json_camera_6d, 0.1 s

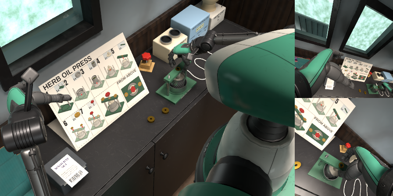R 132 -134 1470, -5 65 76, -78 -50 38, 39, tips 15 20 125, 24 74 126, 6 74 125, -10 42 57, -22 41 52. L -243 -15 822, 36 -20 91, 92 26 -31, 96, tips 15 12 123, 21 -106 124, 4 -106 125, -13 -107 122, -28 -104 102. Base. Camera 1150, 0 -66 -75
{"right": {"position": [0.132, -0.134, 1.470], "rotation": [-0.628, 0.573, -0.527, -0.777, -0.504, 0.377], "gripper": 0.039, "thumb": [0.015, 0.020, 0.125], "index": [0.024, 0.074, 0.126], "middle": [0.006, 0.074, 0.125], "ring": [-0.010, 0.042, 0.057], "little": [-0.022, 0.041, 0.052]}, "left": {"position": [-0.243, -0.015, 0.822], "rotation": [0.173, -0.945, -0.277, 0.917, 0.257, -0.305], "gripper": 0.096, "thumb": [0.015, 0.012, 0.123], "index": [0.021, -0.106, 0.124], "middle": [0.004, -0.106, 0.125], "ring": [-0.013, -0.107, 0.122], "little": [-0.028, -0.104, 0.102]}, "base": [0.000, 0.000, 0.000]}

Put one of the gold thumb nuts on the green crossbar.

{"right": {"position": [0.127, -0.138, 1.445], "rotation": [-0.644, 0.563, -0.518, -0.763, -0.517, 0.388], "gripper": 0.044, "thumb": [0.015, 0.017, 0.125], "index": [0.023, 0.076, 0.126], "middle": [0.006, 0.077, 0.125], "ring": [-0.010, 0.041, 0.062], "little": [-0.022, 0.040, 0.056]}, "left": {"position": [-0.243, -0.015, 0.821], "rotation": [0.173, -0.945, -0.277, 0.917, 0.257, -0.305], "gripper": 0.096, "thumb": [0.015, 0.012, 0.123], "index": [0.021, -0.106, 0.124], "middle": [0.004, -0.106, 0.125], "ring": [-0.013, -0.107, 0.122], "little": [-0.028, -0.104, 0.102]}, "base": [0.000, 0.000, 0.000]}
